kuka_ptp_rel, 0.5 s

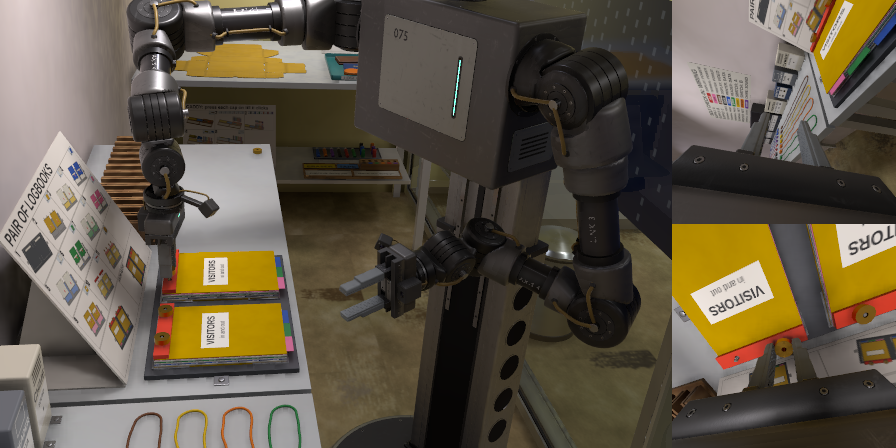R joints 89 28 -113 98 -67 -4 -162, 513 -224 915, 0 0 -100, 63 78 0, 24. L joints -12 17 -71 128 69 -7 -109, 366 113 969, 99 -6 -10, -10 1 -100, 40. Torso joints 825. Base. Camera 1024 861 1616, -57 -68 -46, -78 62 5

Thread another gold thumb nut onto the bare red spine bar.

R: PTP_REL {A1 -0.81, A2 -0.41, A3 -0.29, A4 -1.11, A5 0.57, A6 -0.08, A7 -0.91}
R: GRIP(12.3)
